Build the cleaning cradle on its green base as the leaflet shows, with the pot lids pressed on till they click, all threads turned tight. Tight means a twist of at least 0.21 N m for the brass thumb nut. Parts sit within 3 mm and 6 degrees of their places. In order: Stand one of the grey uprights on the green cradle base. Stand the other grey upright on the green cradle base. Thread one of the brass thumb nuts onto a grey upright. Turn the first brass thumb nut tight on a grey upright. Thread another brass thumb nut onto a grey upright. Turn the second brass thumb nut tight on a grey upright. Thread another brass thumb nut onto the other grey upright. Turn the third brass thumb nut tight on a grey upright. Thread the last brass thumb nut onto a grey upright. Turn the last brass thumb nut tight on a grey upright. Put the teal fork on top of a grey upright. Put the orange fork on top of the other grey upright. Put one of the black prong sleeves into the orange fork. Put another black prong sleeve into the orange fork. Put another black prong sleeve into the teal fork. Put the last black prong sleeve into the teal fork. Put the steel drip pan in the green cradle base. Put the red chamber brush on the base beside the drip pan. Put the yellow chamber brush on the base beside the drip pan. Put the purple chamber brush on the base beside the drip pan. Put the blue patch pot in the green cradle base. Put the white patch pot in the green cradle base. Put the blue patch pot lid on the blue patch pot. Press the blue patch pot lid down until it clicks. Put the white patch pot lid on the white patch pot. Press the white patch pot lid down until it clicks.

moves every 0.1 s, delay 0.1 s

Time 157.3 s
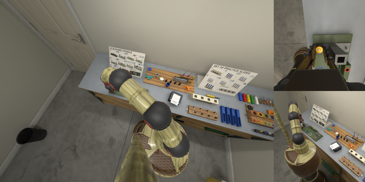C567 R433739357500600501535500594025e484593305

R502498499500562500500
R502498498500562500500
R502498498500562500500
R502498498500562500500
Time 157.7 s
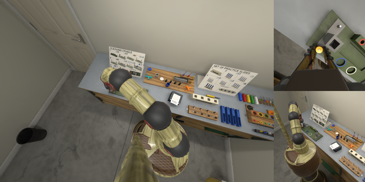C567 R433739357500600501597500524025e484593305

R502498499500561500500
R501498499500561500500
R501498499500558500510
R501497499500539501507
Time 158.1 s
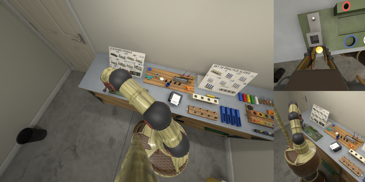C567 R434739357500600500588500452026e484593305

hold
R502497500501504500500
hold
R501498498
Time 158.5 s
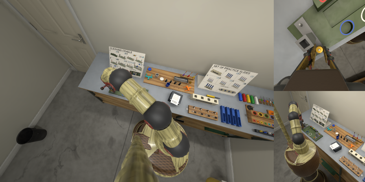C567 R434739357500600501566501425030e484593305

R500499498500496500500
R500498498500478500500
R500498499500458500500
R501498499500447500500
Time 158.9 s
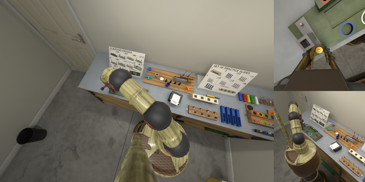C567 R433739357500600501574501433033e484593305

R501498499500445500500
R501498499500445500500
R501498499500444500500
R501498498500444500500
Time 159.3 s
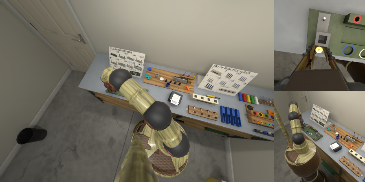C567 R433739357500600500600500503033e484593305

R501498498500448500467
R501498499500466500500
hold
R500498499
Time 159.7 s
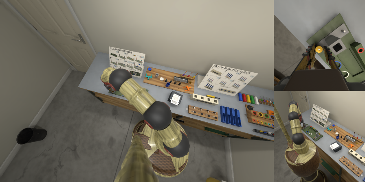C567 R433739357500600500576500565033e484593305

hold
hold
hold
hold
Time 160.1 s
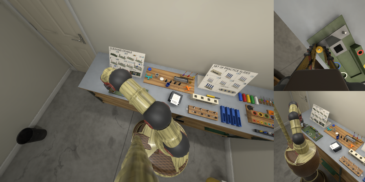C567 R433739357500600500575500566026e484593305

hold
hold
R501497499501524500500
R501497500501548500500
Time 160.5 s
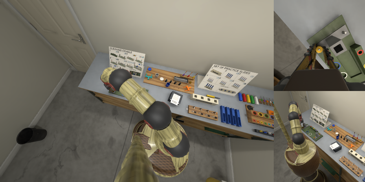C567 R433739357500600500575500566025e484593305

R501497500501561500500
R501497500500563500500
R502497499500565500500
R501497498500560500500
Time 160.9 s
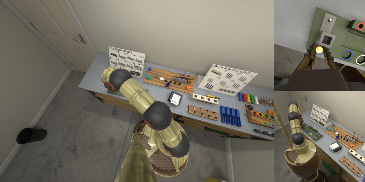C567 R434739357500600500600500499026e484593305

R501497499501539500500
hold
R502497500500504500500
hold
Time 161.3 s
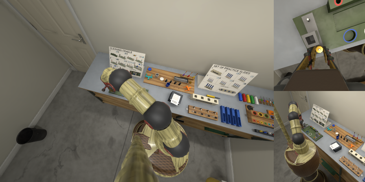C567 R433739357500600500584500446026e484593305

R502497499
R502497499501502500500
R501497499501514500500
R501497499501525500500
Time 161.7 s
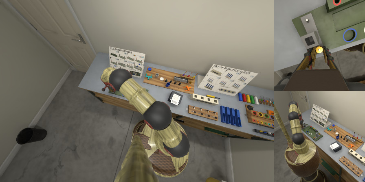C567 R434739357500600500582500443025e484593305

R501497499501521500500
R501497499500510500500
hold
hold
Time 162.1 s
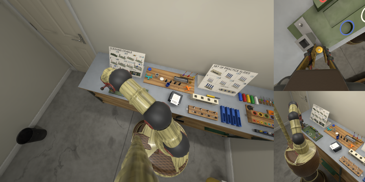C567 R434740357500600501567501426025e484593305

R501497499500500500510
R501497499500500500509
hold
hold
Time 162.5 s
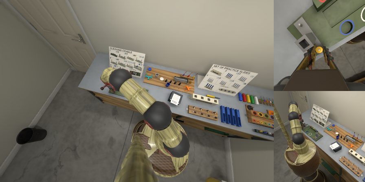C567 R433739357499600500566501425028e484593305

hold
hold
R501495499
R501479499
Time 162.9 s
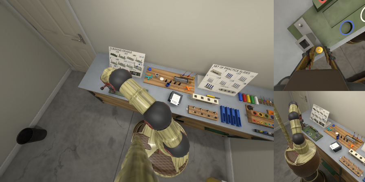C567 R433739357500600500566500425034e484593305

R501459499
R502444500501500500500
R507442499500499499500
R520449501500495500500
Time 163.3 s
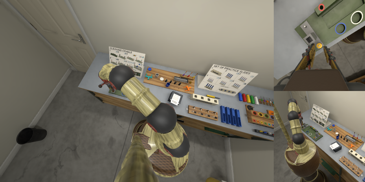C567 R434723357499600501567501425034e487583302

R535460504500492500509
R553474506499488500500
R562483508499485499500
R568492508499484499500
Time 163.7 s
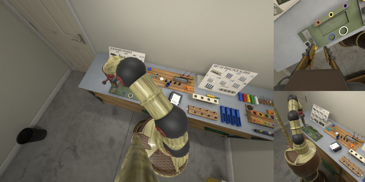C567 R450709359499600501576501435035e498569299

R568496507500484499500
R569500507500484499500
R569500507500484499500
R569500508500484499500
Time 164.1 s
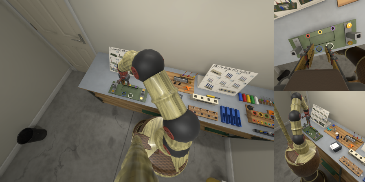C567 R480708363499600500590501456043e515561301

R569501507500484499500
R568501507500483499500
R568500508501483499500
R568500508501484499500
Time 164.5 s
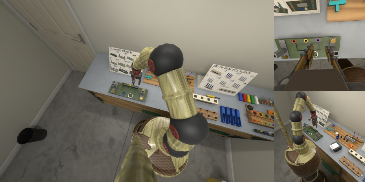C567 R507709367499600500598501478043e529558304

R569500507500484499500
R569500508500484499500
R569501508500484499500
R568501508500484499500
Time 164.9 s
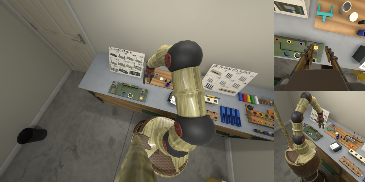C567 R532710370499600500600501498043e540558305

R568501508500484499500
R569500509501484499500
R569500508501484499500
R569500508501484499500
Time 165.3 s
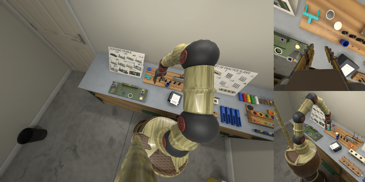C567 R562711373499600500597501523043e557559308

R569501508500484499500
R569501509500483499500
R569501508501483499500
R568501508501484499500
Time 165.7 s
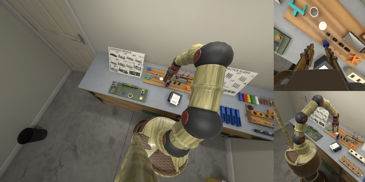C567 R586712376498600499590502543043e568562310

R568500508501484499500
R569501508500484499500
R569501509501484499500
R569501509501484499500
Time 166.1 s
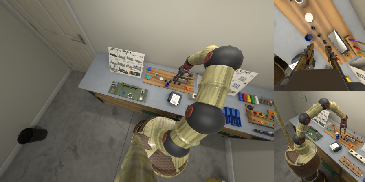C567 R617712380498600499577502564043e586570312

R569501508501484499500
R568502508500484498500
R567505508501484498500
R564512508501485499500
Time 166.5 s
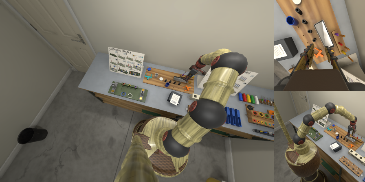C567 R644714384499600499560501580043e600580314

R560521507501486499500
R545530505500489499500
R529534503500493499500
R512530501
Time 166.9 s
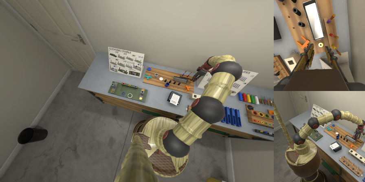C567 R663725386498600499546502589043e610597317

R503521501501499498500
R498510500
hold
R498499499
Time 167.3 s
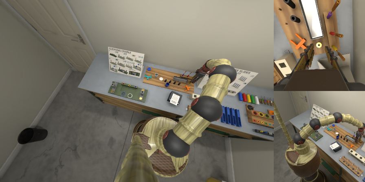C567 R665731386500600499546501589043e612602317

hold
hold
hold
R498498500
R496498500
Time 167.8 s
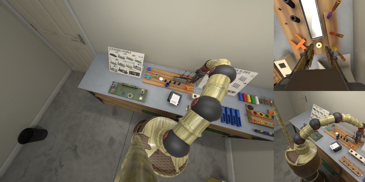C567 R665732386500600499546501589043e612602318

hold
hold
hold
R499509498
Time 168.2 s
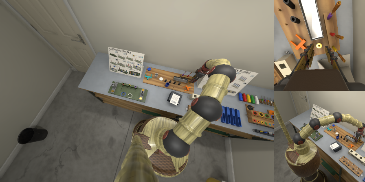C567 R664732386500600499546500589043e612602318

R499521498501500500474
R498528497
R499523499
R498514499
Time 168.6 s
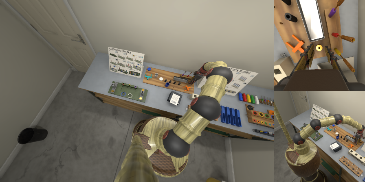C567 R664742386499600500546500589037e613609319

R498504499
R498498499
hold
R499498499
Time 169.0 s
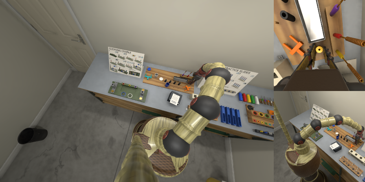C567 R664743386500600500546500589025e613610319

hold
hold
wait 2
R499497498
hold
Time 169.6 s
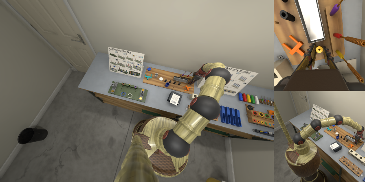C567 R664743386500600500546500589025e613610319

R499497499
hold
hold
R494482499
R487466499500501500500
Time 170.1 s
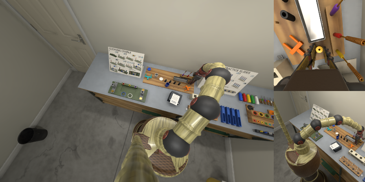C567 R664743386500600500546500589025e613609319

R472457499500503500500
R456464497499504500500
R443473498499505500500
R436482499499506500500
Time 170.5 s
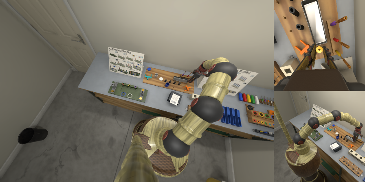C567 R654730386500600501549499587025e606595317

R432490499500507501500
R432493498500507501500
R433494497500507501500
R433494497499507501500
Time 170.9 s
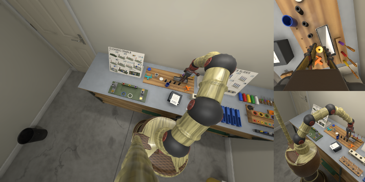C567 R628725385501600501556499583025e593582317

R432495498500507501500
R432495498500507501500
R433495497500506501500
R434494498500506501500
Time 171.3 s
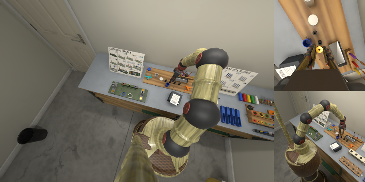C567 R598723385501600501565499576025e574574318

R434495498500507501500
R434495498500507501500
R434495497500507501500
R434494498500506501500
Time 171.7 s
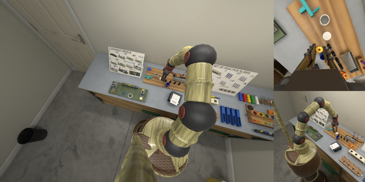C567 R574722384501600501571499570025e563571318

R433494498500506501500
R433495497500507501500
R434495497500507501500
R434495498500507501500
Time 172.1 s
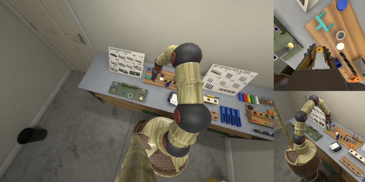C567 R547720384501600501578499563025e548569317

R434494499500506501500
R434495498500506501500
R434495498500507502500
R434495498500507501500
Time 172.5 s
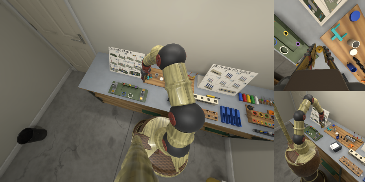C567 R520719384501600501583499556025e534570316

R434494499500507501500
R433494498500506501500
R434495498501506501500
R434494498501507501500
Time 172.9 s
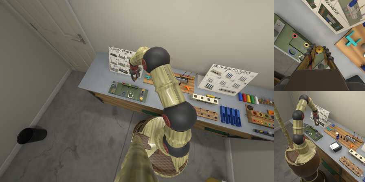C567 R493718383501600500588499547025e519572315

R434495498500507501500
R434496498500507501500
R434501498500506501500
R436507498501506501500
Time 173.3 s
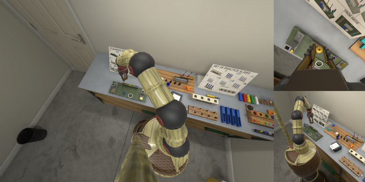C567 R462716383501600501593499537025e502580313

R445517498501505501500
R458525498501504501500
R476528498500503501500
R490525499
